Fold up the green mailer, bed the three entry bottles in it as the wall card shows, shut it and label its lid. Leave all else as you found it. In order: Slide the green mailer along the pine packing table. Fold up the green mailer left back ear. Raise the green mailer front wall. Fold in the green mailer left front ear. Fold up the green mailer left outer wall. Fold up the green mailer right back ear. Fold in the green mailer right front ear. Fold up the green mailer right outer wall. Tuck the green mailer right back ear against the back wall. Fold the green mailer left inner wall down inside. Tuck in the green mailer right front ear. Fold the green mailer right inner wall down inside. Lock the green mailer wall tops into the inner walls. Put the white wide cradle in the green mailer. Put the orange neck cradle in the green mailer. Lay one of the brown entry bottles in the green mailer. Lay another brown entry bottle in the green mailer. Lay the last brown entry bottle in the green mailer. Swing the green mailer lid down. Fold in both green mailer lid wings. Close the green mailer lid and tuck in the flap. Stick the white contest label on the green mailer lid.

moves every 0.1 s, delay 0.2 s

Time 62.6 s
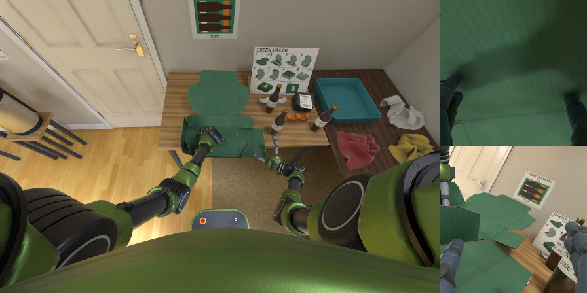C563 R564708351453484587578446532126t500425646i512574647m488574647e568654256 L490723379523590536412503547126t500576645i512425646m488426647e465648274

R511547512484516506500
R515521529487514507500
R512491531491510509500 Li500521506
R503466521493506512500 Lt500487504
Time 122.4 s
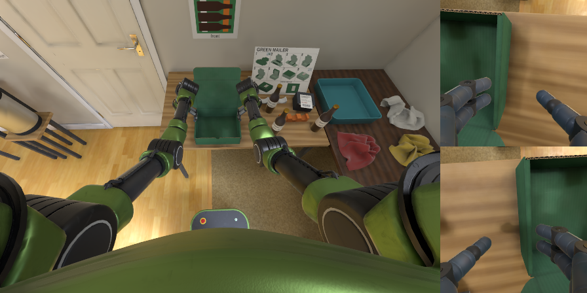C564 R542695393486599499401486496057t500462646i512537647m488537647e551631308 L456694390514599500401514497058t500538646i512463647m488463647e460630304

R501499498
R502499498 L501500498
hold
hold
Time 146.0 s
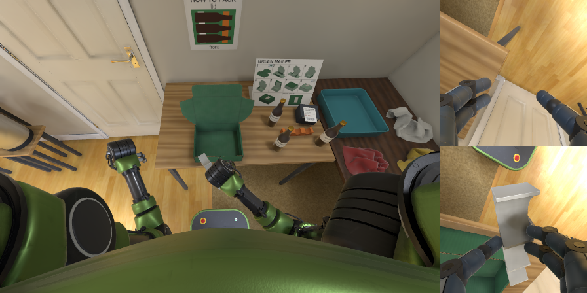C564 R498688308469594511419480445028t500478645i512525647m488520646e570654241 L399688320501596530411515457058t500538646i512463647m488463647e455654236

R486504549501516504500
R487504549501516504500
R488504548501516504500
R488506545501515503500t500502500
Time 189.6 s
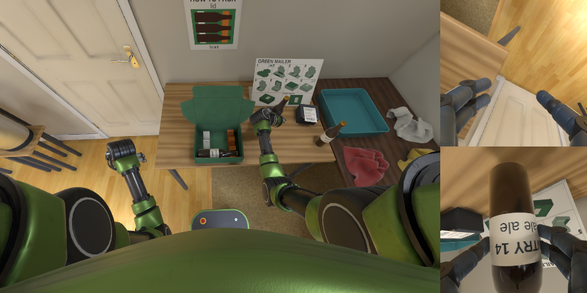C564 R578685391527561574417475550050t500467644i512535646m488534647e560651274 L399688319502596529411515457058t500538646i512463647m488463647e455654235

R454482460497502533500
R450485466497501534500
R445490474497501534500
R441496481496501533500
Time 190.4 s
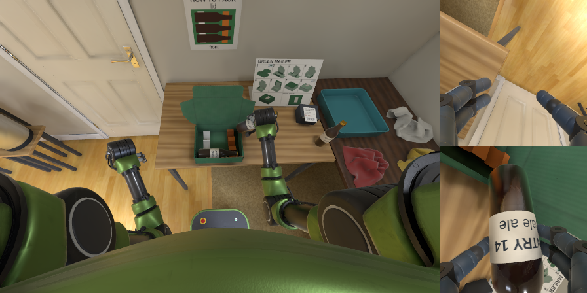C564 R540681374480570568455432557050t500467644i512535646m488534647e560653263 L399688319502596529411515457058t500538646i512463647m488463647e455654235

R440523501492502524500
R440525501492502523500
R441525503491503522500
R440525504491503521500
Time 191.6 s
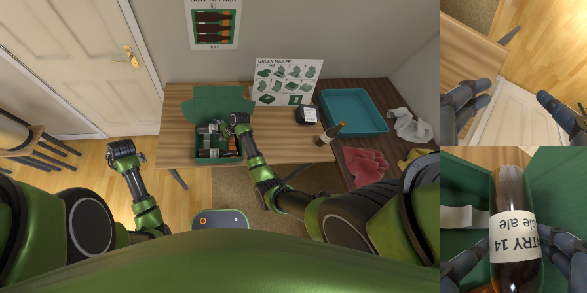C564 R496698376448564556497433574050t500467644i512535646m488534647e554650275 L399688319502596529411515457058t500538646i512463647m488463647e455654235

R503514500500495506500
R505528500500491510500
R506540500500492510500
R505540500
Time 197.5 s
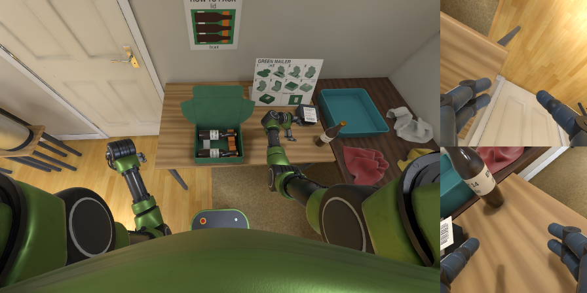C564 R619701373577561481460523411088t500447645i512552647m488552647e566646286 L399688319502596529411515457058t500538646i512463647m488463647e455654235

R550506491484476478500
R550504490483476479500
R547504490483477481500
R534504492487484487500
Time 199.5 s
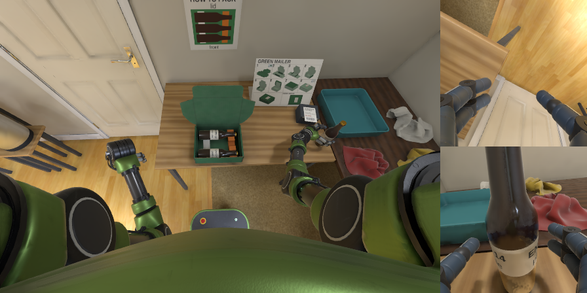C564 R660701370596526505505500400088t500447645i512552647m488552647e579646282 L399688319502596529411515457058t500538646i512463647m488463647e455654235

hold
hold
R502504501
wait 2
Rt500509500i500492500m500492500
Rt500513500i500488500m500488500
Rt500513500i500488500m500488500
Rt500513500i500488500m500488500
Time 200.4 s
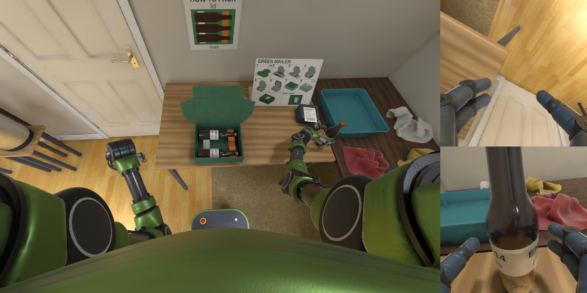C564 R660701370596526505505500400075t500454645i512546647m488546647e579646282 L399688319502596529411515457058t500538646i512463647m488463647e455654235

Rt500512500i500488500m500488500
Rt500503500i500497500m500497500
Rt500509499i500493499m500493499
Rt500522494i500483496m500483496
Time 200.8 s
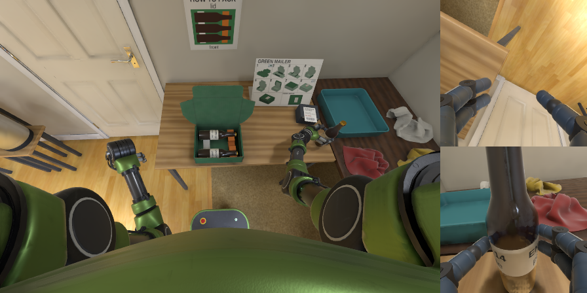C564 R660701370596526505505500400053t500465645i512536647m488535647e579646282 L399688319502596529411515457058t500538646i512463647m488463647e455654235

Rt500534488i500474493m500473493
Rt500533488i500474493
Rt500534487i500471492m500471492
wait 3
R502496501
R502487501
R502474501
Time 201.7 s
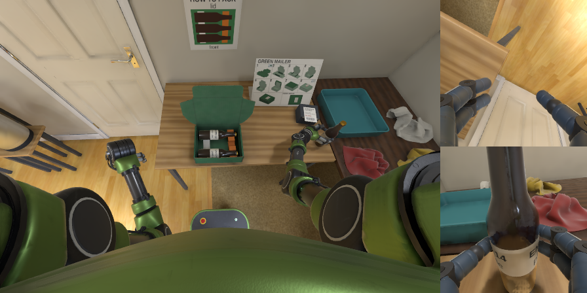C564 R660701370596527505505500400050t500467645i512535646m488535647e578646282 L399688319502596529411515457058t500538646i512463647m488463647e455654235

R498466501501500500500
R477470502506501503500
R454481504511502507500
R436490506514503510500
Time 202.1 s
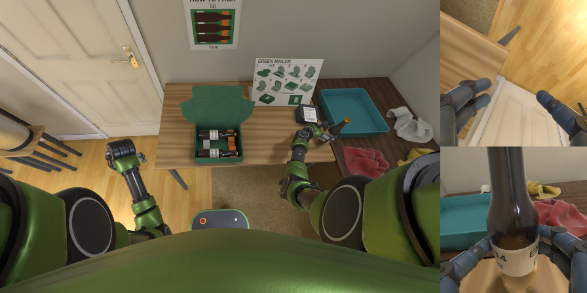C564 R658691370596528505505502400050t500467645i512535646m488535647e575649276 L399688319501596529411515457058t500538646i512463647m488463647e454654235

R430493505514504511500
R428493504513504513500
R428492503512503514500
R429490502511503515500
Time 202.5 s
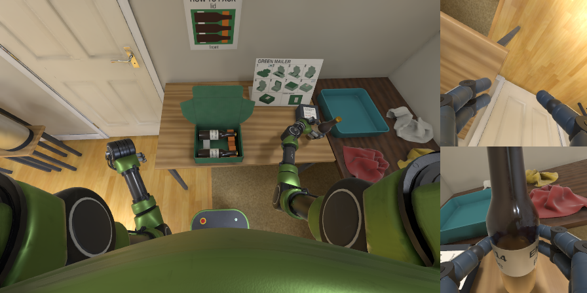C564 R636688372592539506500517402050t500468644i512535646m488535647e568652270 L399688319502596529411515457058t500538646i512463647m488463647e455654235

R429488501509502515500
R430487500508502516500
R429486500507500517500
R430486499505500518500
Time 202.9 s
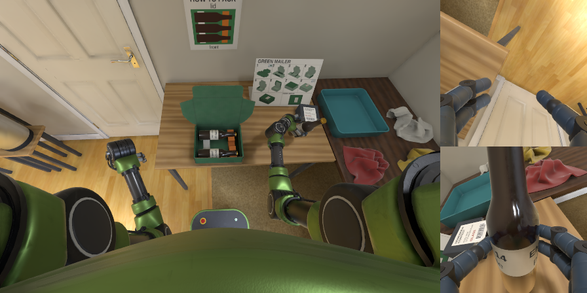C564 R611685373584553510493528404050t500468644i512535646m488535647e563653265 L399688319501596529411515457058t500538646i512463647m488463647e455654235

R430486498504499519500
R430486497502498519500
R430486495501497520500
R430487494500496520500
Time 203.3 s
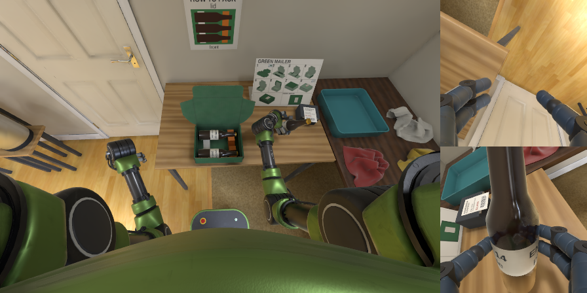C564 R587681373571569514488531406050t500468644i512535646m488535647e560653263 L399688319502596529411515457058t500538646i512463647m488463647e455654235

R431488494499496520500
R431491493497495520500
R431494493496494520500
R430500491495493520500
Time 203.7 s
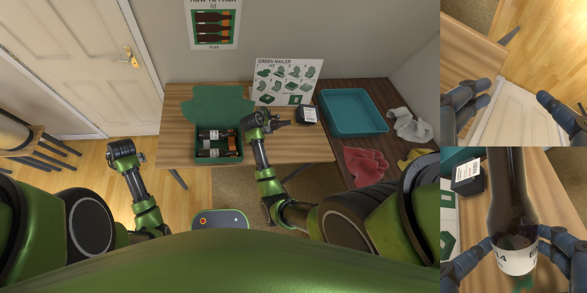C564 R563678371553583516487527405050t500468644i512535646m488535647e558653263 L399688319502596529411515457058t500538646i512463647m488463647e455654235

R431504491494492520500
R432509490493491519500
R432513490492491519500
R433517489491491518500
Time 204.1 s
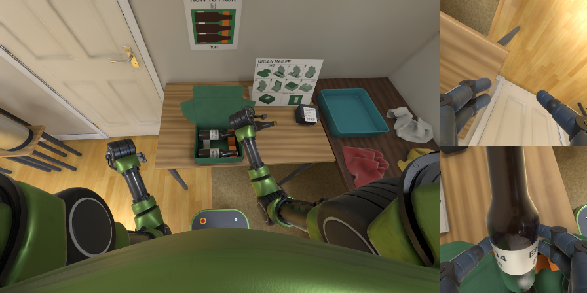C564 R539679368531594514491518402050t500468644i512535646m488535647e555653265 L399688319502596529411515457058t500538646i512463647m488463647e455654235

R433520489491491518500
R435522489490491517500
R439522489491492516500
R457516492493494512500
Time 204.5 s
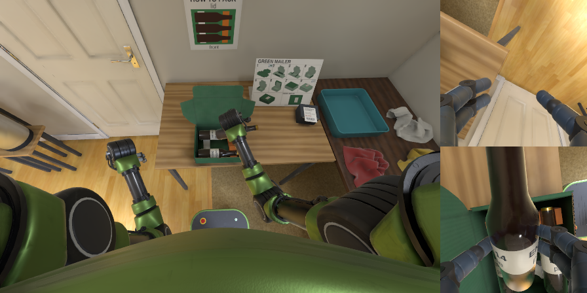C564 R516686364511599506499506400050t500468644i512535646m488535647e552652268 L399688319502596529411515457058t500538646i512463647m488463647e455654235

R477509495
hold
hold
hold
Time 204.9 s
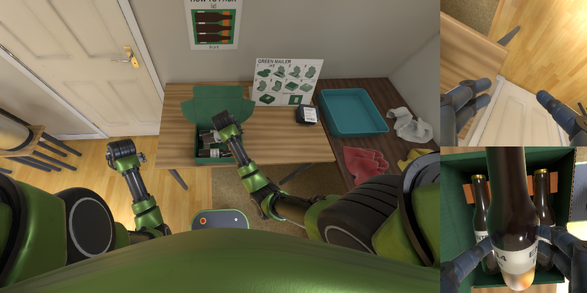C564 R505690362501600500505500400050t500468644i512535646m488535647e550651269 L399688319502596529411515457058t500538646i512463647m488463647e455654235

hold
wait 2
R502498499
hold
R502498499
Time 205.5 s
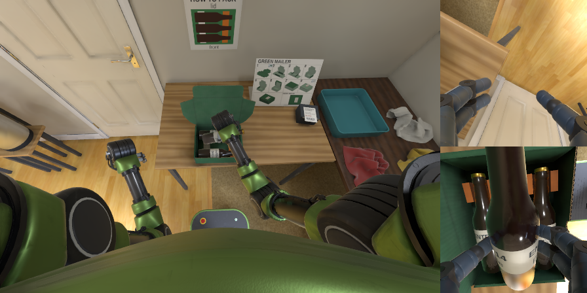C564 R505690362501600500504500400050t500468644i512535646m488535647e550651269 L399688319502596529411515457058t500538646i512463647m488463647e455654235

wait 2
R502511500500500505500
R503524499500500508500t500532488
R504535499500500508500
R503537499500500505500
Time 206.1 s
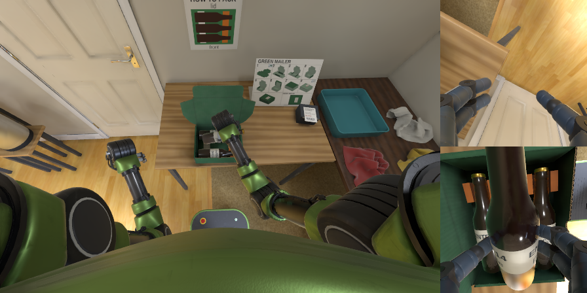C564 R505691362499600500504500400050t500468644i512535646m488535647e551651269 L399688319502596529411515457058t500538646i512463647m488463647e455654235

R502533499
R502528499500500502500
R502520499500500504500
R503514499500500506500
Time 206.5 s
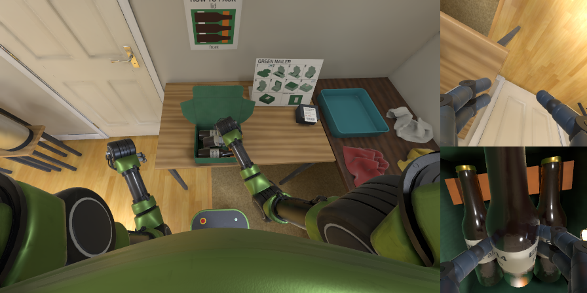C564 R505704362493600500504500400050t500468644i512535646m488534647e552652267 L399688319502596529411515457058t500538646i512463647m488463647e455654235

R503507499
R503503499
hold
hold
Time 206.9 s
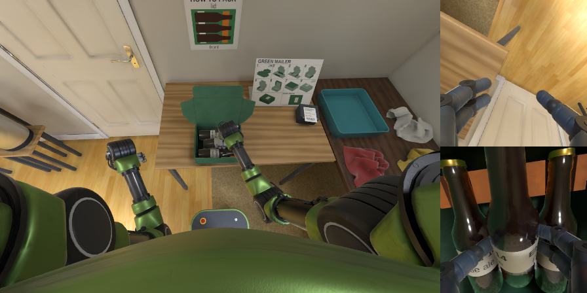C564 R505708362488599500504500400050t500468644i512535646m488534647e553652266 L399688319502596530411515457058t500538646i512463647m488463647e455654235

hold
R502502499t500517496i500485497m500485497
Rt500499500i500499500m500499500
Rt500499500i500501500m500501500
Rt500498500i500503500m500503500
Rt500497500i500503500m500503500
Rt500495500i500505500m500505500
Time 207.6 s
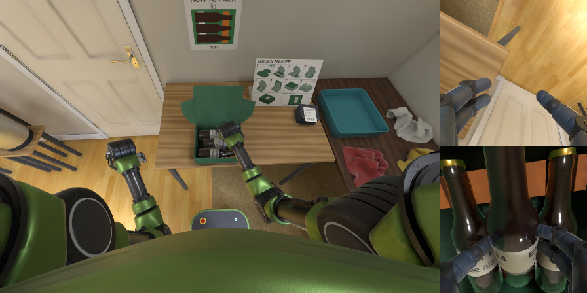C564 R505708362488599500504500400054t500465645i512537647m488536647e553652267 L399688319502596530411515457058t500538646i512463647m488463647e455654235

Rt500494501i500503500
Rt500496501i500501500m500502500
hold
hold
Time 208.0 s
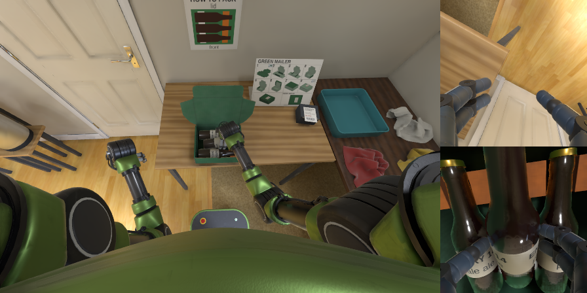C564 R505709362488599500504500400063t500460645i512540647m488540647e553652266 L399688319502596529411515457058t500538646i512463647m488463647e455654235

hold
Rt500499500
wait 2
R510497500500500494500t500498500
R518493500500500488500
R525491501501500483500
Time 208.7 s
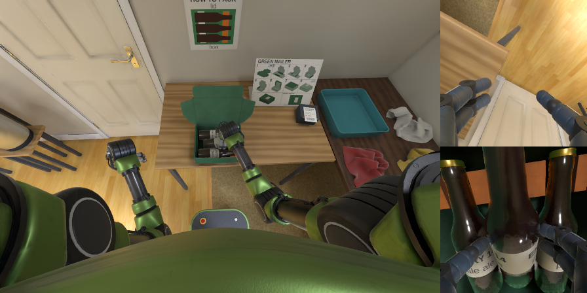C564 R506708362491600500504500400064t500459645i512540647m488540647e553652266 L399688319502596529411515457058t500538646i512463647m488463647e455654235

R528493500501500481500t500501500
R529496500501500479500t500501500
R528498500500500480500
R520499500500500485500
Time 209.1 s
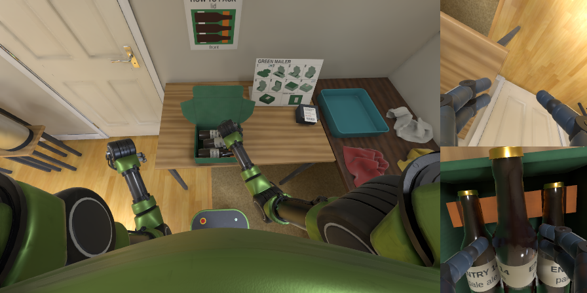C564 R515706362510600501504500400064t500459645i512540647m488540647e552652267 L399688319502596529411515457058t500538646i512463647m488463647e455654235

hold
hold
hold
hold
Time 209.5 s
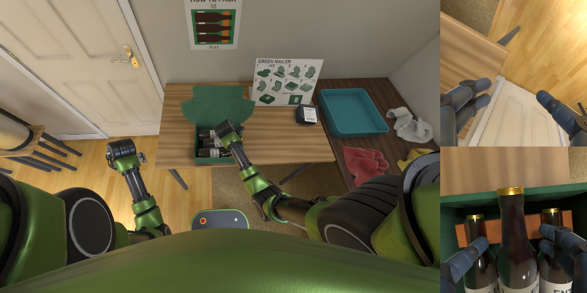C564 R520705363523597501504500400064t500459645i512540647m488540647e552652268 L399688319502596530411515457058t500538646i512463647m488463647e455654235

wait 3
R502501499
hold
hold
Rt500505500i500495500m500495500
R501501499
Rt500505500i500495500m500495500
Rt500505500i500495500m500495500
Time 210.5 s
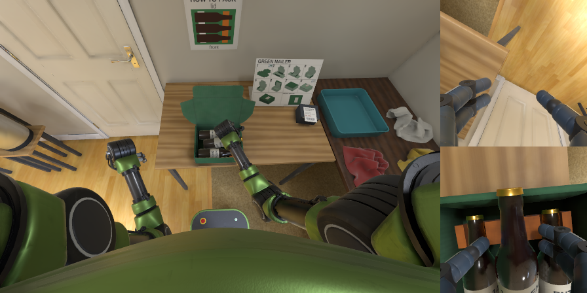C564 R520705363523597501504500400058t500462645i512537647m488537647e552652268 L399688319502596529411515457058t500538646i512463647m488463647e455654235

Rt500505500i500495500m500495500
Rt500505500i500495500m500495500
Rt500505500i500495500m500495500
Rt500505500i500495500m500495500
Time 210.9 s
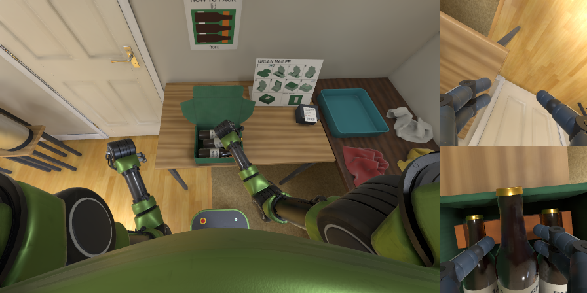C564 R520706363523597501504500400046t500468645i512531647m488531647e552652268 L399688319502596529411515457058t500538646i512463647m488463647e455654235

Rt500505500i500495500m500499500
Rt500505500i500495500
Rt500505500i500495500
Rt500505500i500495500
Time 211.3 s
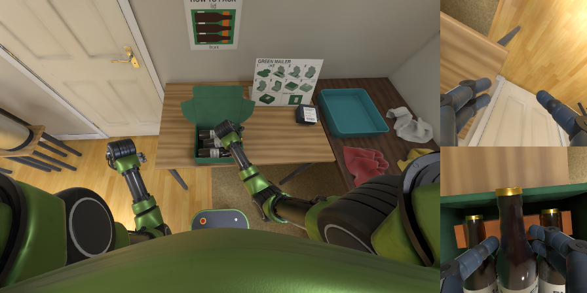C564 R520706363523597501504500400037t500474646i512526647m488531647e552652268 L399688319502596530411515457058t500538646i512463647m488463647e455654235

Rt500499500i500495500
Rt500506498i500495499m500494499
Rt500519492i500486495m500484496
Rt500531485i500477491m500475492
Rt500532484i500475490m500474491
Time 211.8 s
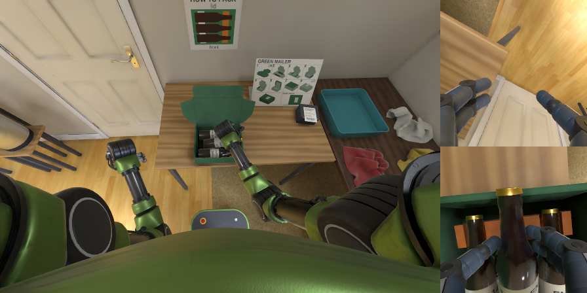C564 R520706363523597501504500400031t500477645i512522646m488529646e552652268 L399688319502596530411515457058t500538646i512463647m488463647e455654235

Ri500475490m500474491
Rm500473491
Rt500530486
R501499499i500474489
hold
R501498499
R501499499
hold
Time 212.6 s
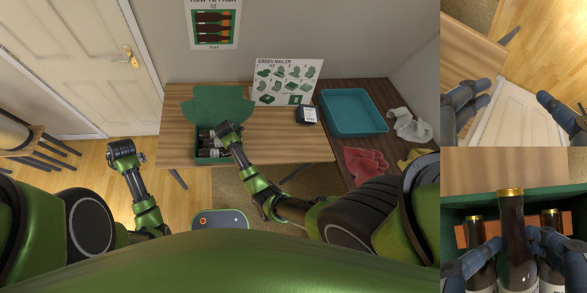C564 R520706362523597501504500400030t500478644i512522646m488529646e551652268 L399688319502596529411515457058t500538646i512463647m488463647e455654235

hold
R497498499501500498500
R492496499501500497500
R486496499
R483498499
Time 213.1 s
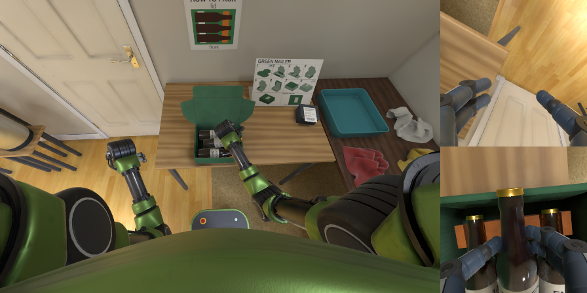C564 R519705362525597501504500400030t500478644i512522646m488529646e551652268 L399688319502596529411515457058t500538646i512463647m488463647e455654235

R483502499500500502500
R486505499500500504500
R492511499499500509500
R500516499499500512500
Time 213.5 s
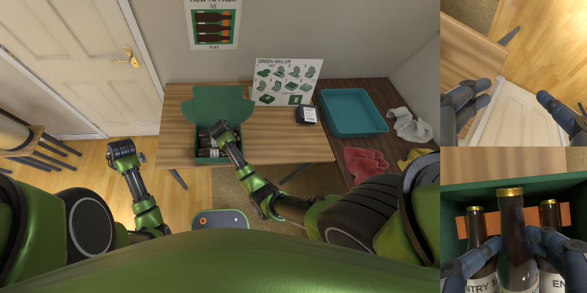C564 R513705362524597501504501400030t500478644i512522646m488529646e549651269 L399688319502596529411515457058t500538646i512463647m488463647e455654235

R505518499499500515500
R506519499500500515500
R505518500500500514500
R504517499500500512500
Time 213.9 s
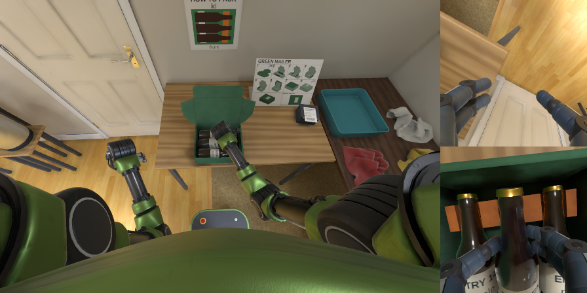C564 R513710362512599500504500400030t500478644i512522646m488529646e552652268 L399688319502596529411515457058t500538646i512463647m488463647e455654235

R503511500500500508500
hold
hold
Ri500476492
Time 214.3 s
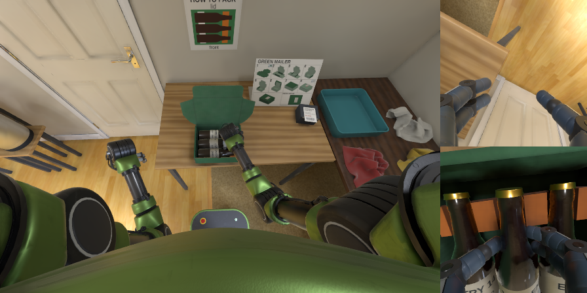C563 R513713363500600500504500400030t500478644i512522645m488529646e553652268 L399688320502595530411515457058t500538646i512463647m488463647e455655236

hold
hold
R502509499t500516494i500487497m500486497
Rt500499500i500499500m500499500
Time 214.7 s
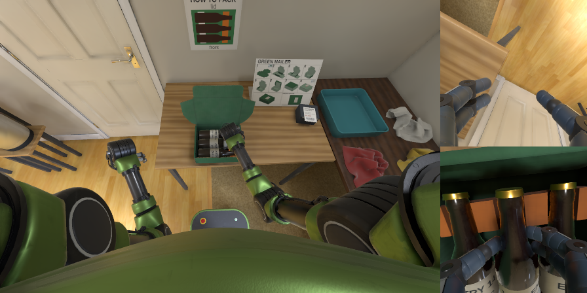C563 R513713363499600500504500400030t500478644i512522644m488529646e553652268 L399688320502595530411515457058t500538646i512463647m488463647e455654236

Rt500499500i500501500m500501500
R502509498t500499500i500502501m500502500
hold
hold
R502497498t500493500i500507503m500504500 Lt500495500i500505500m500505500
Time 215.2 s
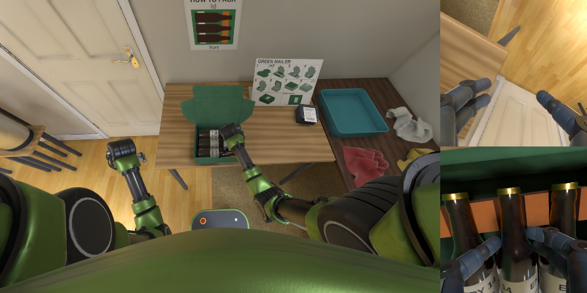C564 R513714363499600500504500400034t500476644i512523642m488531647e553652267 L399688320502596530411515457058t500538646i512463647m488463647e455655236

R502485498t500487501i500516504m500508500 Lt500488500i500512500m500512500
R502471498t500487501i500520505m500506500 Lt500488500i500512500m500512500
R502459499i500513502 Lt500487500i500513500m500513500
R502452498i500503500 Lt500495499i500504499m500504499
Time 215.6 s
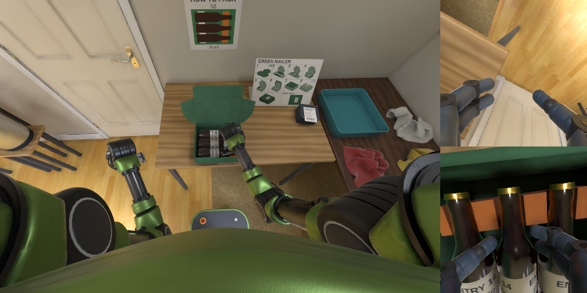C564 R513710362499600500504500400054t500465645i512536647m488537647e554652266 L399688319502596529411515457039t500529646i512472647m488472647e455654235

R501449499500500501500t500498500i500498499 L505501500501499499500t500485495i500512497m500512497
R499451503500500503500 L518506509504496490500t500497499i500503499m500503499
R497455507499501504500 L534511518507492480500t500487496i500511497m500511497
R495457510499502506500 L547513526510489471500t500503502i500499501m500499501
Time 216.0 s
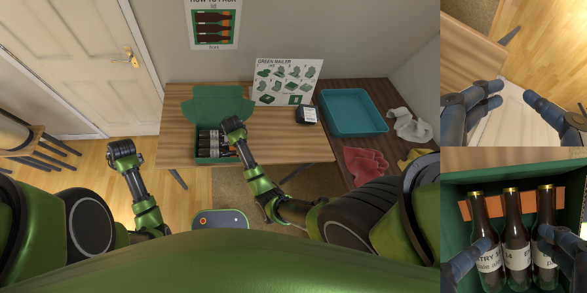C564 R513691363497600501504501400059t500461645i512539646m488537647e554652267 L402689321506595532413520456017t500517643i512483645m488483645e455654236

R494458511499503506500 L552513529510488468500t500494499i500505499m500505499
R494458510499503507500 L554511529509487467500t500506503i500496502m500496502
R494458510499502507500 L554509528508487466500
R494458509499502507500 L554506528507487466500
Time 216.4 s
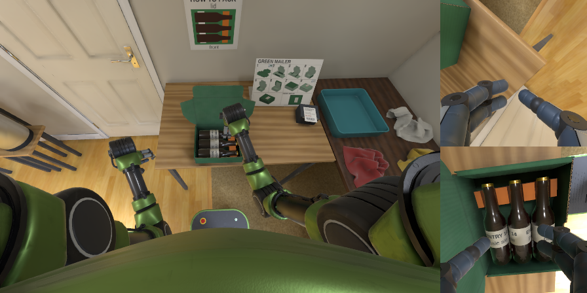C564 R510677366490599500500500400059t500461645i512538646m488537647e552651272 L419693330532584544433553449014t500516644i512484646m488484646e454655238

R494458509499502507500 L554503528506487465500
R495459510499502507500 L554500528504487465500
R496460510499502507500 L554498528503488465500
R496460510499502507500 L553495528501488465500
